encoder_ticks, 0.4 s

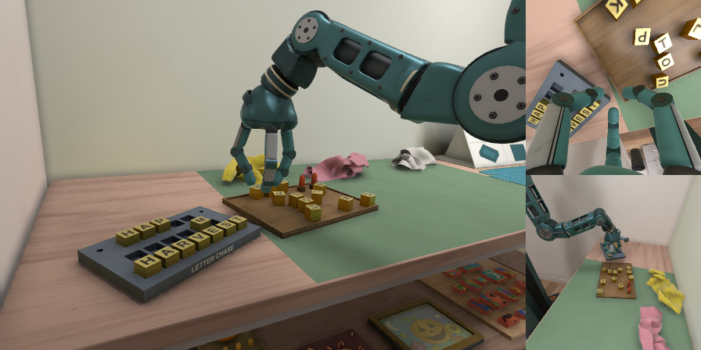R joints 4 7 105 16 -75 157, 480 0 87, 1 0 -100, -94 -34 -1, 33, tips 0 -25 153, 21 12 152, -22 12 152. Torso joints 751. Camera 109 419 248, 64 -72 -26, -73 -68 6
2098,2128,3244,2234,1196,3830,33,0,-25,153,21,12,152,-22,12,152,751

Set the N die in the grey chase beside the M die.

2279,2090,3290,2266,1165,3778,33,0,-25,152,21,12,152,-22,12,152,751
